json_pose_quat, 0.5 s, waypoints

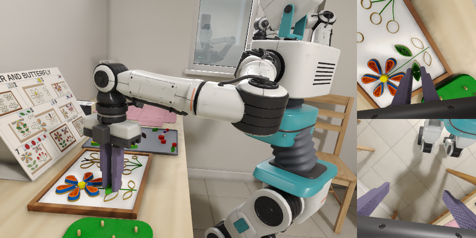R 312 -203 273, 0 0 -100, 0 100 0, 128. L 141 637 46, 0 0 -100, -91 -41 0, 19. Base. Camera -318 856 370, 71 -65 -28, -65 -75 9
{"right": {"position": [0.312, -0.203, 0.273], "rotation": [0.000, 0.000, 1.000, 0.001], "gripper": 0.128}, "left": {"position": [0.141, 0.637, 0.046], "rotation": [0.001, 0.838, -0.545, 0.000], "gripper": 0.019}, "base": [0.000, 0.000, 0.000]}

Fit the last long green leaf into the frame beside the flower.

{"left": {"position": [0.141, 0.638, 0.035], "rotation": [0.000, 0.834, -0.552, 0.000], "gripper": 0.014}}
